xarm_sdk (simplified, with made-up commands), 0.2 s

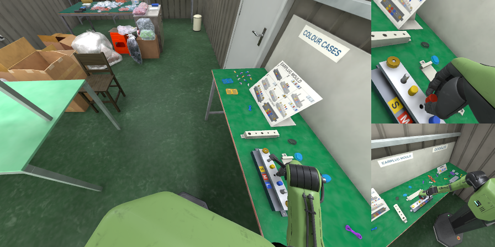R 419 -314 105, 0 0 -100, 76 -65 0, 11, tips 15 34 124, 24 59 125, 6 61 125, -10 43 56. Base. Camera 117 28 691, 54 23 -81, 39 -92 0
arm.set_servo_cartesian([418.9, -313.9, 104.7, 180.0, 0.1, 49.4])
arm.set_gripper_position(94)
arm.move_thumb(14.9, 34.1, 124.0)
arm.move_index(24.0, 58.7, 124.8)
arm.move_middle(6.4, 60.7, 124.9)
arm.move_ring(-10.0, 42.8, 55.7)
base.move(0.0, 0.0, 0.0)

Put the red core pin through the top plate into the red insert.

arm.set_servo_cartesian([419.4, -312.8, 101.9, 180.0, 0.1, 49.9])
arm.set_gripper_position(0)
arm.move_thumb(16.0, 42.8, 121.7)
arm.move_index(23.1, 54.4, 123.3)
arm.move_middle(6.3, 56.9, 123.5)
arm.move_ring(-10.0, 42.7, 55.8)
base.move(-0.2, 0.0, 0.0)
